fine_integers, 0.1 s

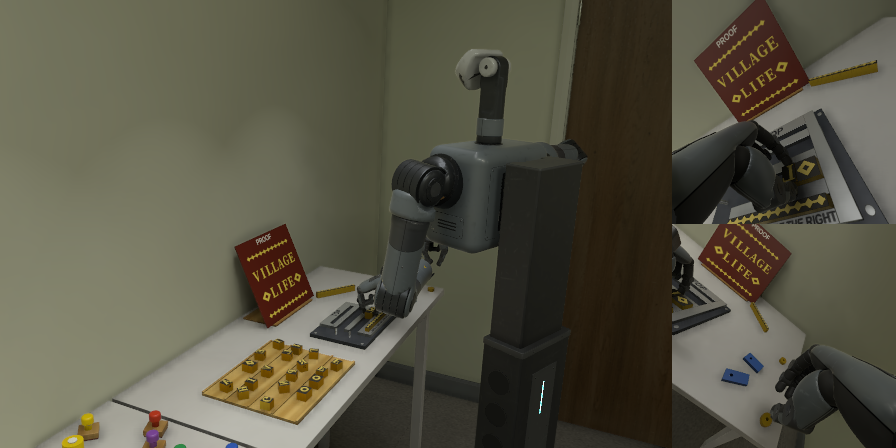R 458 -313 926, 2 0 -100, 92 40 2, 16, tips 17 31 124, 25 63 125, 6 63 125, -13 41 67. L 425 23 841, 1 -2 -100, -77 -63 0, 9, tips 16 -29 124, 25 -65 124, 6 -44 64, -13 -42 57. Base. Camera -853 1256 1613, 73 -62 -27, -64 -77 2
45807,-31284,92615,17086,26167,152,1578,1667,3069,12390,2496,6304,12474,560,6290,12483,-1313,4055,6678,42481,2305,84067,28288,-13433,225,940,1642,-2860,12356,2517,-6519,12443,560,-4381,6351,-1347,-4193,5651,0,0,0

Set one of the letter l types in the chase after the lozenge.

45830,-31281,92606,17087,26169,152,1578,1677,3075,12393,2487,6312,12473,560,6297,12481,-1331,4048,6616,42389,2223,83812,28500,-13544,516,0,1881,-3870,12129,2419,-5548,12168,560,-4383,6342,-1335,-4197,5643,1,1,-4
